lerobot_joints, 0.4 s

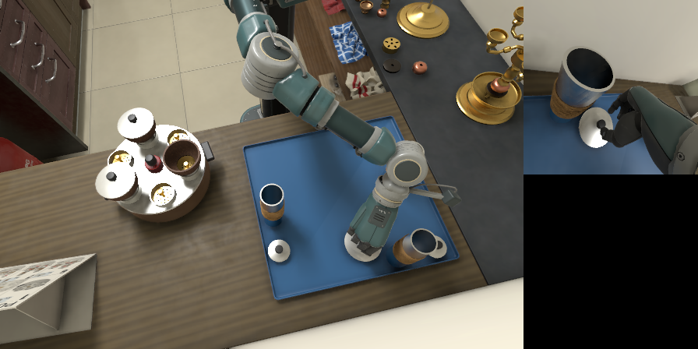R joints 90 11 -109 50 -115 76 -84, 739 -111 68, -1 1 -100, 65 -76 -1, 18, tips 15 24 124, 15 70 125, 7 43 74, -10 40 66, -22 39 60. Torso joints 652. Base. Camera 825 -373 811, -41 12 -90, 37 93 -5
{"j1.pos": 89.8, "j2.pos": 11.0, "j3.pos": -109.5, "j4.pos": 49.5, "j5.pos": -115.1, "j6.pos": 75.9, "j7.pos": -83.8, "grip.pos": 19, "thumb_x.pos": 15.1, "thumb_y.pos": 23.6, "thumb_z.pos": 124.1, "index_x.pos": 15.5, "index_y.pos": 69.9, "index_z.pos": 125.2, "middle_x.pos": 6.6, "middle_y.pos": 43.4, "middle_z.pos": 73.8, "ring_x.pos": -10.1, "ring_y.pos": 40.5, "ring_z.pos": 66.4, "little_x.pos": -21.5, "little_y.pos": 38.6, "little_z.pos": 59.9, "t1.pos": 652.0, "forward.pos": 0.0, "left.pos": 0.0, "turn_left.pos": 0.0}

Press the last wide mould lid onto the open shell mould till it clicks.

{"j1.pos": 90.0, "j2.pos": 11.5, "j3.pos": -109.6, "j4.pos": 50.6, "j5.pos": -115.2, "j6.pos": 76.0, "j7.pos": -83.3, "grip.pos": 18, "thumb_x.pos": 15.2, "thumb_y.pos": 23.4, "thumb_z.pos": 124.1, "index_x.pos": 15.3, "index_y.pos": 69.8, "index_z.pos": 125.2, "middle_x.pos": 6.6, "middle_y.pos": 43.9, "middle_z.pos": 73.7, "ring_x.pos": -10.2, "ring_y.pos": 40.7, "ring_z.pos": 66.0, "little_x.pos": -21.3, "little_y.pos": 38.6, "little_z.pos": 60.0, "t1.pos": 652.0, "forward.pos": 0.0, "left.pos": 0.0, "turn_left.pos": 0.0}
